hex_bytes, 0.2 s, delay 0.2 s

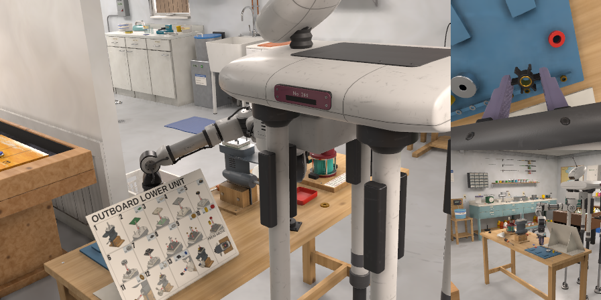R -290 794 1554, -1 100 0, 82 1 58, 37. Base. Camera 858, -2 33 94, 100 7 0

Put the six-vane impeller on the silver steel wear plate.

823A016177EE7F87C3AE1800800800
